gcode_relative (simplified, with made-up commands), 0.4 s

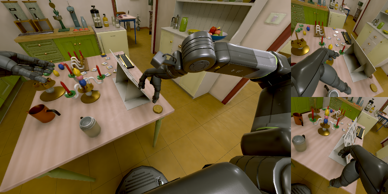R 358 -118 262, -7 26 -96, 96 27 1, 80, tips 15 -1 124, 24 94 126, 6 94 125, -10 40 66, -22 39 60. L 454 214 360, 9 -77 -63, -98 -19 9, 96, tips 15 12 123, 21 -106 124, 4 -106 125, -13 -107 122, -28 -104 102. Base. Camera 82 -23 541, 66 -20 -72, -29 -96 1

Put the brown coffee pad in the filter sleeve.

T1 G91 G1 X-5.4 Y-35.5 Z14.5 A0.0 B0.0 C0.0 S79.8
T2 G91 G1 X-0.7 Y-0.8 Z0.4
